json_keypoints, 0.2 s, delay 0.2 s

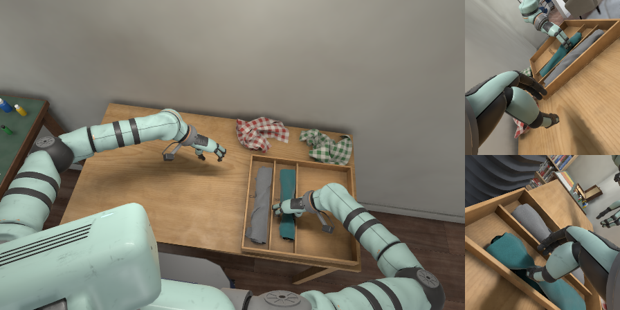R 358 -304 45, 0 0 -100, 1 100 0, 37, tips 13 15 105, 18 64 105, 3 65 105. L 486 -40 126, 1 -13 -99, -9 99 -13, 40, tips 12 -13 105, 17 -65 105, 3 -66 105. Base. Camera 52 -138 985, 47 3 -88, 14 -99 3
{"right": {"points": [358.7, -304.2, 165.3, 357.9, -332.3, 45.2, 358.6, -275.4, 45.3], "thumb": [12.7, 14.8, 104.6], "index": [17.8, 64.0, 105.3], "middle": [3.0, 64.5, 105.4]}, "left": {"points": [484.6, -23.9, 244.7, 482.9, -10.3, 121.8, 488.2, -69.2, 129.7], "thumb": [12.4, -13.4, 104.6], "index": [17.5, -65.3, 105.4], "middle": [3.5, -65.8, 105.4]}, "base": [0.0, 0.0, 0.000]}

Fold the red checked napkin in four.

{"right": {"points": [344.8, -304.5, 191.4, 343.8, -335.9, 71.3, 344.6, -272.4, 71.5], "thumb": [12.8, 11.5, 104.6], "index": [17.8, 67.3, 105.3], "middle": [3.0, 67.0, 105.4]}, "left": {"points": [484.5, -23.8, 244.7, 482.9, -10.4, 121.8, 488.1, -69.0, 129.7], "thumb": [12.6, -12.8, 104.6], "index": [17.4, -65.3, 105.4], "middle": [3.5, -65.9, 105.4]}}
